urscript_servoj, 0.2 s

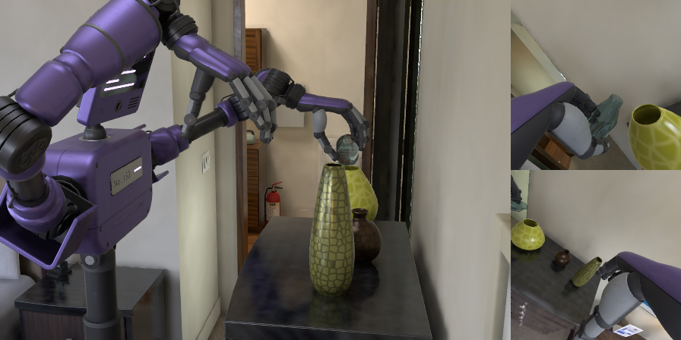R joints 151 54 -95 105 107 -100 52, 551 -371 404, 0 0 -100, 100 0 0, 168, tips 26 -19 216, 37 182 218, 7 183 219, -22 184 213, -49 181 180. L joints 116 44 -85 109 59 -86 76, 831 267 240, 37 -1 -93, -91 -18 -36, 68, tips 28 -34 218, 37 -128 219, 7 -129 219, -22 -125 213, -48 -125 191. Torso joints 723. Camera 863 -1757 646, -17 96 -23, 99 17 -1
servoj([2.6347, 0.9364, -1.6607, 1.8360, 1.8627, -1.7369, 0.9133]) # right
rq_move(0) # right
set_thumb([0.026, -0.019, 0.216]) # right
set_index([0.037, 0.182, 0.218]) # right
set_middle([0.007, 0.183, 0.219]) # right
set_ring([-0.022, 0.184, 0.213]) # right
set_little([-0.049, 0.181, 0.180]) # right
servoj([2.0175, 0.7611, -1.4890, 1.9100, 1.0218, -1.5031, 1.3314]) # left
rq_move(152) # left
set_thumb([0.028, -0.034, 0.218]) # left
set_index([0.037, -0.128, 0.219]) # left
set_middle([0.007, -0.129, 0.219]) # left
set_ring([-0.022, -0.125, 0.213]) # left
set_little([-0.048, -0.125, 0.191]) # left
set_torso([0.723])

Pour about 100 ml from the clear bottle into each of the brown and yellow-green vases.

servoj([2.6351, 0.9356, -1.6611, 1.8367, 1.8617, -1.7378, 0.9136]) # right
servoj([1.9857, 0.8355, -1.4421, 1.9346, 1.0614, -1.4266, 1.4026]) # left
rq_move(174) # left
set_thumb([0.029, -0.073, 0.208]) # left
set_index([0.036, -0.107, 0.215]) # left
set_middle([0.007, -0.116, 0.216]) # left
set_ring([-0.022, -0.122, 0.212]) # left
